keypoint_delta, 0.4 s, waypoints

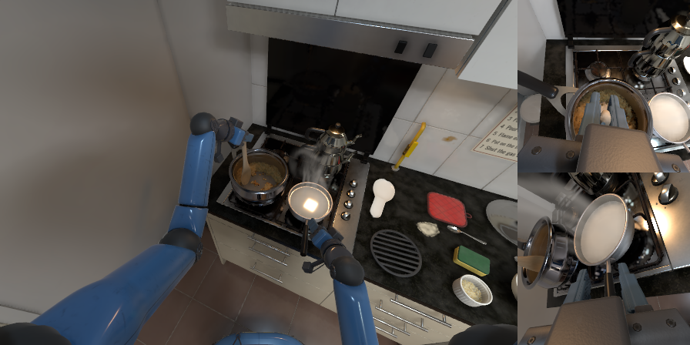R 197 710 355, -8 57 82, 76 56 -32, 42. L -41 544 626, 48 66 58, 77 0 -64, 14. Base. Head 0 50. Camera 911, 0 77 64, 100 0 0

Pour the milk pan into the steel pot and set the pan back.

R500500500 L540500451490501508511501490 B500500500 E501500
